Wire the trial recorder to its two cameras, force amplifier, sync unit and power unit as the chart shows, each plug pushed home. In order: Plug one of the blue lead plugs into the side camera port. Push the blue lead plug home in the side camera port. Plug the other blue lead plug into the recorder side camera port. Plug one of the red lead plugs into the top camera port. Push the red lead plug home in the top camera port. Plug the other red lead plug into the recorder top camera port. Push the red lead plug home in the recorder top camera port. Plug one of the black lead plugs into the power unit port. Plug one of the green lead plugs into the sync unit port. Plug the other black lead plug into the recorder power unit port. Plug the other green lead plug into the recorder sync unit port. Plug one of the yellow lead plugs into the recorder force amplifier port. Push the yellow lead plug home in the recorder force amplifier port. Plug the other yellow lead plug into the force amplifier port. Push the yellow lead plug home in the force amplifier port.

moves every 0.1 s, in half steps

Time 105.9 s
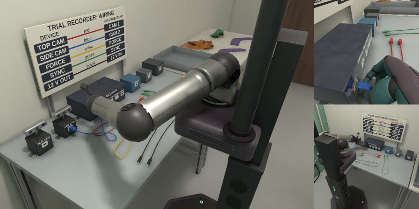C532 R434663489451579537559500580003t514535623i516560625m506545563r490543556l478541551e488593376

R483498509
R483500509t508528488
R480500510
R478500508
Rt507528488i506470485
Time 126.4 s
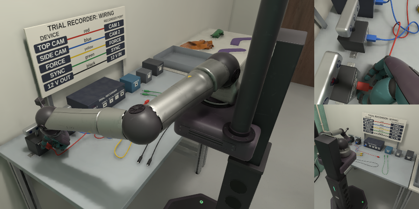C532 R398663429438578503555541573015t515525625i515569626m506543574r490541566l478539559e494591370

R499498494550496481500
R499498494549496480500
R499498494548496481500e495540519
R501498496537496486500
R502498497523498493500
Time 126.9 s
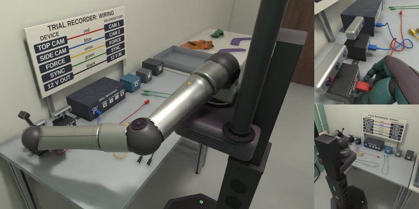C532 R398663429448581525556511582015t515525625i515569626m506543574r490541566l478539559e495601372

hold
Rt500504500i500495500
Rt500505500i500494500
Rt500505500i501493500
Rt500505500i501493500
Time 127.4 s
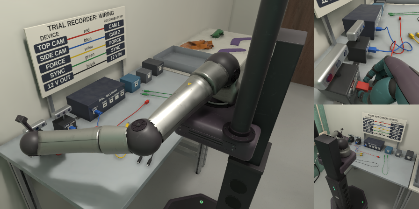C532 R398663429449580531556504583009t515530625i515564626m506543574r490541566l478539559e495602373

Rt500504500i501493500
Rt500505500i501493500
Rt500505498i501493497
Rt501513496i502486495m500500497r500500497l501500498
Rt502520492i503480491
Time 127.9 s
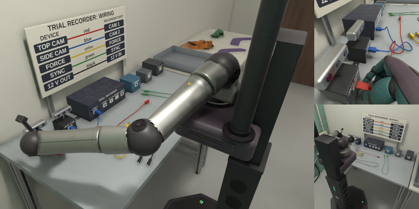C532 R398663429449580531556504583004t515532624i516559626m506543574r490541566l479539559e495602373

Rm500500497r500500497l501500497
Rt502521493i504480492m500500497r500500497
Rt502520493m500500497r500500497l501500498
Rm500500497r500500497l500500498
R500496500i502479491m500500497r500500497l500500498
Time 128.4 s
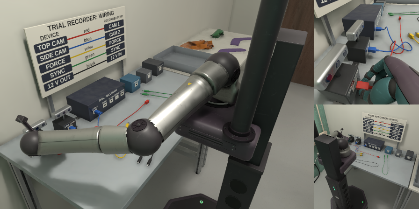C532 R398664429449580531556504583003t515533624i518559626m506543569r490541561l479539555e495602372

hold
Rm500500497r500501497l500501498
hold
Rt504524491i497473487m500500497l500501498
R497496498t505530487i498468483m500501498r499501498l500501499
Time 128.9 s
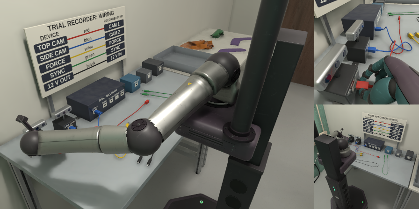C532 R398664429449580531557504582002t515534624i523559626m506544565r490541558l479540552e495602373

R495496496i500467482l500501499
R494498498t507531486i505468484m500501499l500501499
R492498501i506469484r500501499
R488498503
R486498505
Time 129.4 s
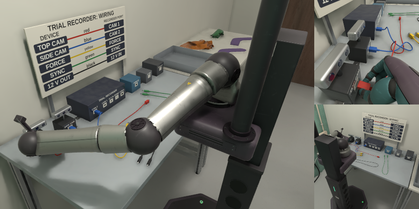C532 R397663428449580531556503582003t515534624i516559626m507545563r490542556l478542551e494602374

R482498506
R481498508
R480498510
R480498510t505529487i507467483
hold
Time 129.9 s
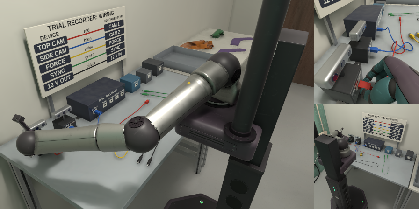C532 R395663429450580532557503582002t514535623i515561626m507545563r490543556l478542551e492602376

R485500506
hold
hold
hold
R493500502t506525490i506468486
R496500502t506519493i505473489
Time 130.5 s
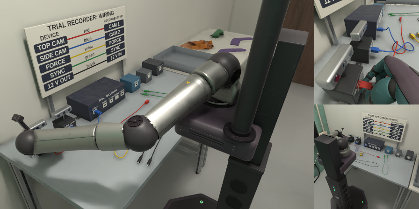C532 R395663429450580531557503582002t511536623i515562626m507545563r490543556l478542551e491601376

R499500502t505515495i504477492
R502500501t505512496i504479493
R502500501t504511497i503482494
R502500501t503508498i502487496
R500500500t500503499i500496499
R500500500t499500500i499501500
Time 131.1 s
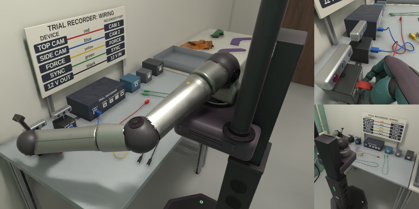C532 R395663429449580531556504582003t512535624i515562626m507545563r490543556l478542551e492601375

Rt499498500i499503500
hold
hold
R504496501t500500499
R510480497
